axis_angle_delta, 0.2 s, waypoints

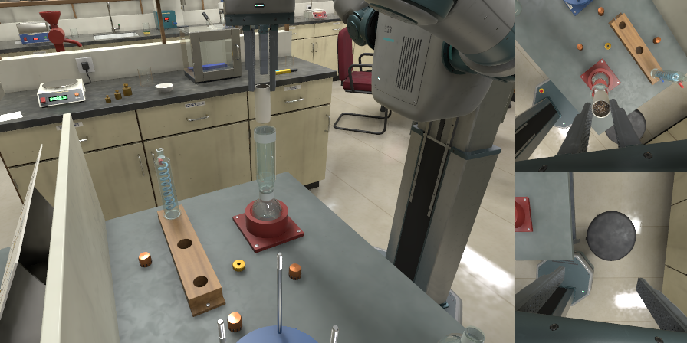R 419 -312 1136, 0 0 -100, 0 -100 0, 128. L 523 82 1187, 0 0 -100, 94 -35 0, 32. Base. Camera 727 760 1381, -23 -84 -50, -96 28 -3

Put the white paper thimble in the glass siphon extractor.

right position: 0.0 0.0 0.0; rotation: -0.61 -0.79 -0.01 0.1
left position: -0.2 -0.1 -0.4; rotation: -0.41 0.91 0.07 0.3; gripper: 2.8
